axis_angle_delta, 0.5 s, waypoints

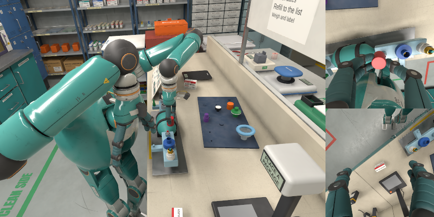R 384 -214 325, 0 0 -100, 0 100 0, 126, tips 0 -75 146, 12 74 147, -12 74 147. L 306 110 172, -1 1 -100, 36 -93 -1, 22, tips 0 20 145, 12 -20 146, -12 -19 147. Base. Camera 671 -517 694, -45 71 -54, 86 51 -5

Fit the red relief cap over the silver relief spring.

right position: 0.0 0.0 0.0
left position: -0.4 -1.8 -0.6; rotation: -0.36 -0.10 0.93 0.6; gripper: 0.8; thumb: 0.0 -1.3 -0.5; index: 0.0 0.8 -0.3; middle: 0.0 1.1 -0.4
base: 0.0 0.0 0.0
